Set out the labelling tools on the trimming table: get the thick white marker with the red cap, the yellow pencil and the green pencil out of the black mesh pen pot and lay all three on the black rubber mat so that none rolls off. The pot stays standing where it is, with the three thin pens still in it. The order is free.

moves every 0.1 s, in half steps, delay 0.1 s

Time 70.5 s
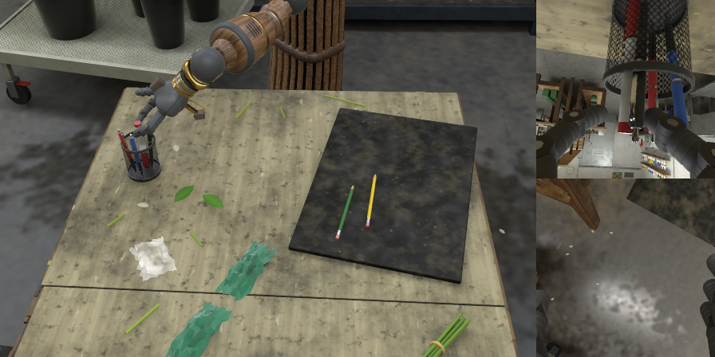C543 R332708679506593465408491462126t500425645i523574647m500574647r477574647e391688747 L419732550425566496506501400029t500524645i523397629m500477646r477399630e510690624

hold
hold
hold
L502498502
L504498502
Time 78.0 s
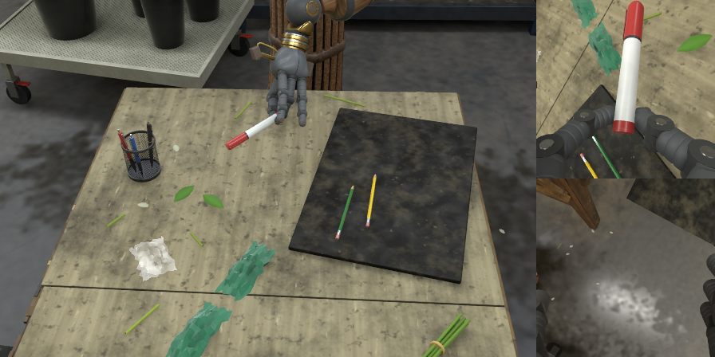C543 R332708680506593465408491462126t500425645i523574647m500574647r477574647e391688747 L502713527474574438455547576011t500514644i523422645m500486646r477413641e580658620

L563538482511448525500
L565540480510448527500
L567540482508448527500
L575542481507454522500
L585548479505464518500
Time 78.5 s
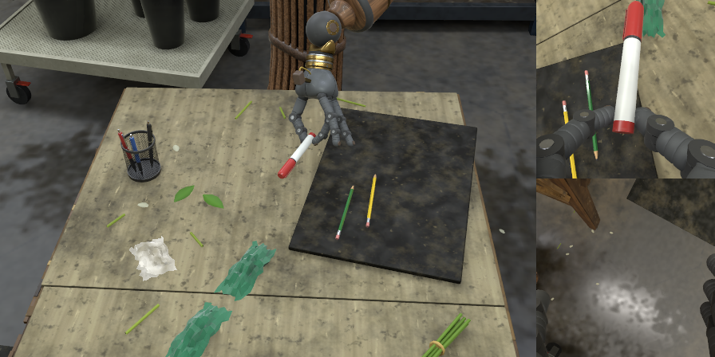C543 R332708679506593465408491462126t500425645i523574647m500574647r477574647e391688747 L520723521487576436415524546011t500514644i523422645m500486646r477413641e582657621

R502498502 L592554476503476512500
L594558474
L594560474500496502500
R500498502 L594558474
L586556475
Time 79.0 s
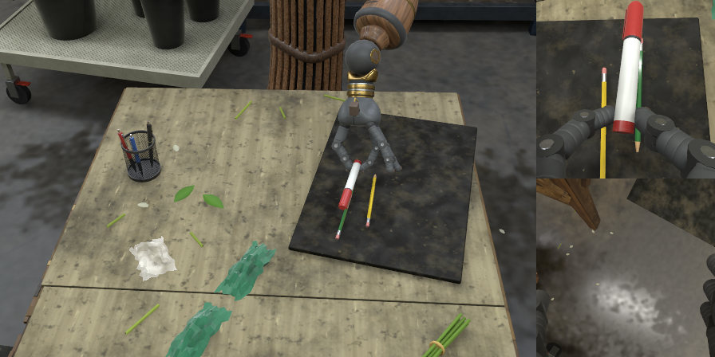C543 R332708679506593465408491462126t500425645i523574647m500574647r477574647e391688747 L546739514492576436405514529011t500514644i523422645m500486646r477413641e583662624

R498500504 L568552478
L549548483498500498500
L537542488
R500498500 L526532494
L514522497
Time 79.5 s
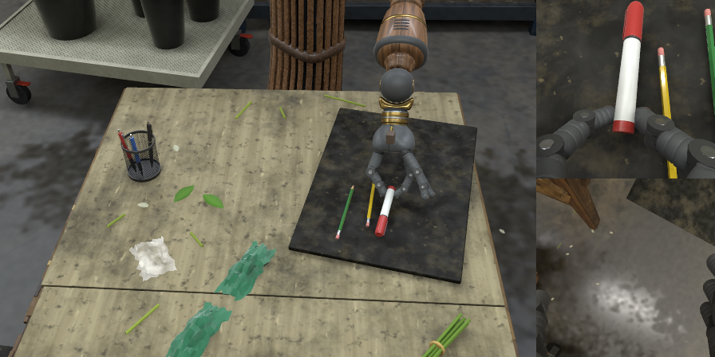C543 R332708679506593465408491462126t500425645i523574647m500574647r477574647e391688747 L563753509492576436405514529011t500514644i523422645m500486646r477413641e575674625

L506514500
L504504500
R500500500
L500498500
hold
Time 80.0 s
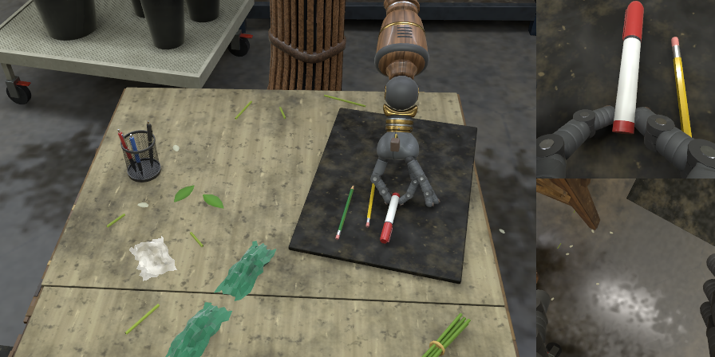C543 R332707679506593465408491462126t500425645i523574647m500574647r477574647e391688747 L565757509492576436405514529011t500514644i523422645m500486646r477413641e571677624

hold
R502498502
hold
hold
R500500496 L502500498
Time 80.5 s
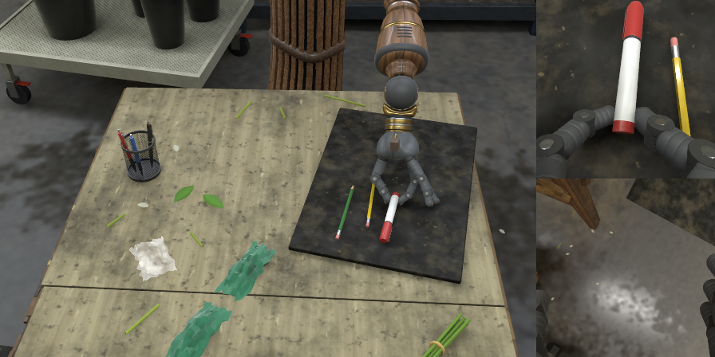C543 R332707680506593465408491462126t500425645i523574647m500574647r477574647e391688747 L565756509492576436405514529011t500514644i523422645m500486646r477413641e571677624

hold
hold
L500500502t500493497i500501500m500512495r500499499
Lt500498499i500501500m500504498r500499500
L498496500t500501500i500499500m500499500
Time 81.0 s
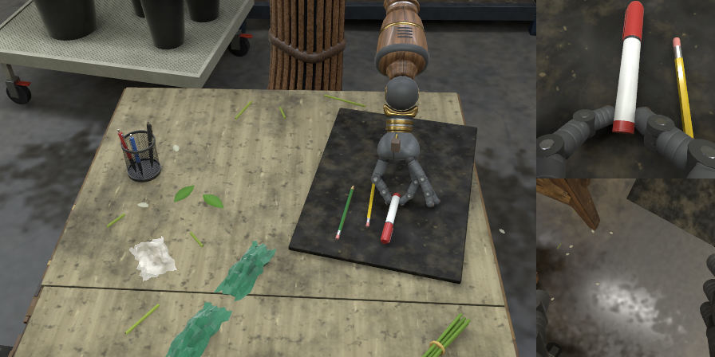C543 R332707679506593465408491462126t500425645i523574647m500574647r477574647e391688747 L565757508492576436405514529011t500514644i523422645m500486646r477413642e571677624

L498492500t500502500i500499500m500498500r500499499
L500480500t500503500m500497500
L502464500t500504500m500496500r500501501
R500498502 L500446500t500513500i500489494m500488500r500492495
L494434500t500521500i500486492m500481500r500489492
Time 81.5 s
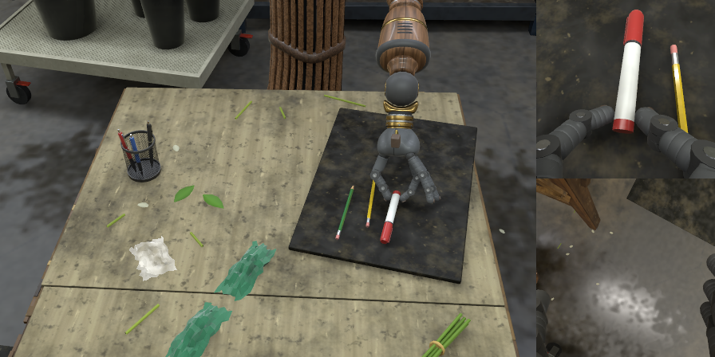C543 R332708679506593465408491462126t500425645i523574647m500574647r477574647e391688747 L565752508492576435405515528018t500518645i523421645m500482646r477413641e575674625

R500498504 L475428490t500524500i500486492m500477500r500489492
L453430479t500519500i500487491
L448442473i500489492r500493494
L454456475i500492493r500496497
L467472482r500496496
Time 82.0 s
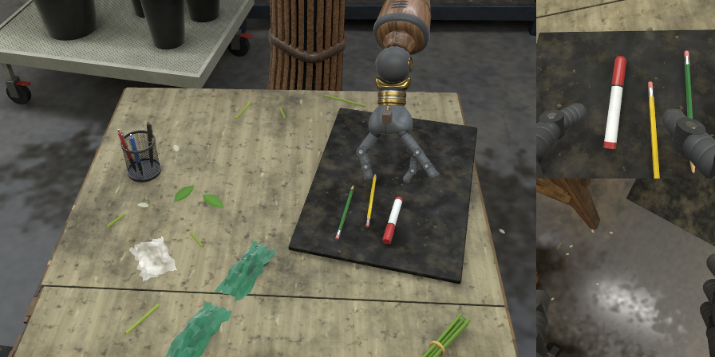C543 R332708679506593465408491462126t500425645i523574647m500574647r477574647e391688747 L557735505492576435405515529066t500542645i523402633m500458646r477402634e579664622

L481482489i500498498r500496496
L492490496
R500498500
hold
hold
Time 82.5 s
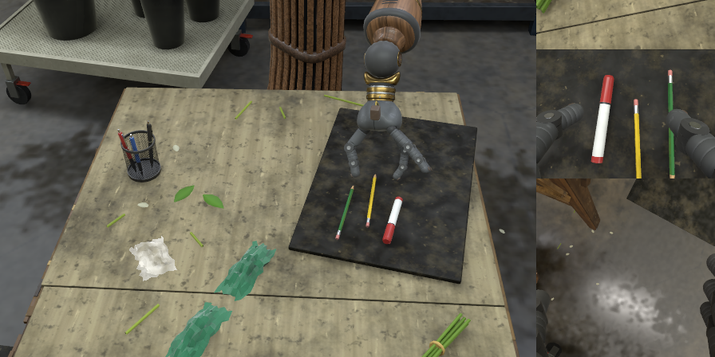C543 R332707679506593465408491462126t500425645i523574647m500574647r477574647e391688747 L552730501492576436405514529070t500544645i523398629m500457646r477398629e576665620

R502498502
hold
hold
L500500500
hold
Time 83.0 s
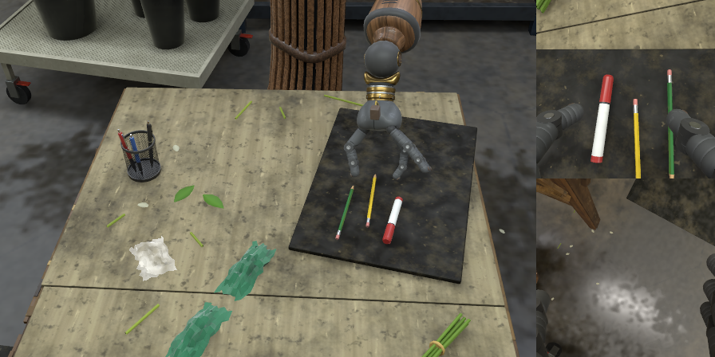C543 R332707680506593465408491462126t500425645i523574647m500574647r477574647e391688747 L552730502492576436405514529070t500544645i523398629m500457646r477398629e576665620

hold
hold
hold
hold
hold
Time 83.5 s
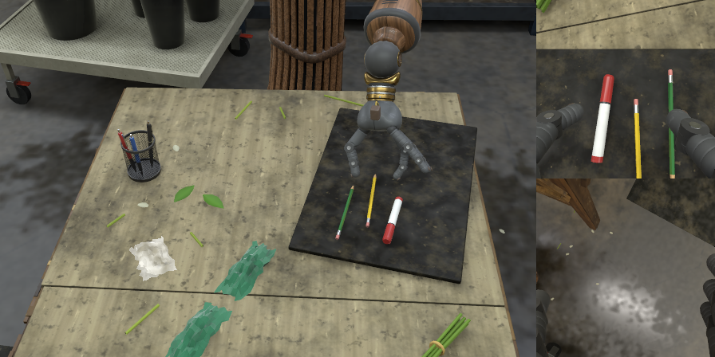C543 R332707679506593465408491462126t500425645i523574647m500574647r477574647e391688747 L552730502492576435405514529070t500544645i523398629m500457646r477398629e576665620

hold
hold
hold
hold
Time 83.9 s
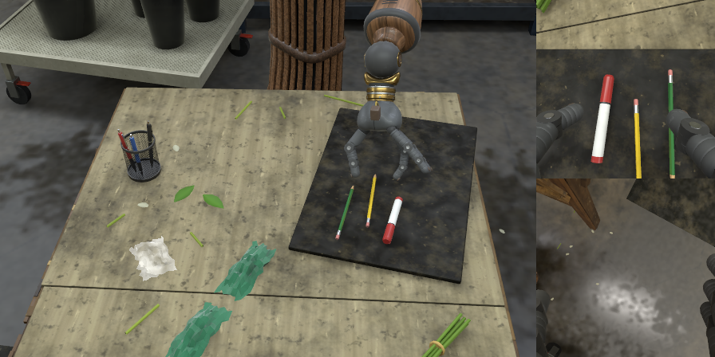C543 R331707679506593465408491462126t500425645i523574647m500574647r477574647e391688747 L552730502492576436405514529070t500544645i523398629m500457646r477398629e576665620

hold
hold
hold
hold
hold
R504498504 L500498502
hold
R498500504
hold
L498500500
hold
hold
hold
hold
R500500498
hold
hold
hold
R502498502
L502498502
L502498500
R500500498
hold
hold
hold
hold
hold
hold
hold
hold
hold
hold
R502498504
R500500506 L496500500
L496500500
L498500500
R500498500
hold
hold
hold
hold
R502498500 L504498502
R502498498 L506498502
R500500496 L504500500
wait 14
L500498502
L496498500
R498500502
L496500500
hold
hold
hold
hold
R502500498
hold
hold
hold
L502498500
R500498502
R500500500
R500500498
hold
hold
L500498502
hold
L498498500
hold
hold
L500500502
hold
L502498502
hold
L502498500
L496500498
hold
L496500500
hold
hold
hold
hold
hold
R502500498
L506498502
R502498498 L504498500
L502500500
R500500500
hold
hold
hold
R500498504 L498498500
hold
hold
R500500500
hold
hold
hold
L502500502
hold
L502498500
L496498498
hold
L496500500
hold
hold
hold
hold
R502500498
hold
hold
hold
hold
R502498502 L502498502
L504500500
R500500498
hold
hold
hold
hold
R500500502
hold
hold
hold
L502498502
R504496504
R500496502 L500498500
done
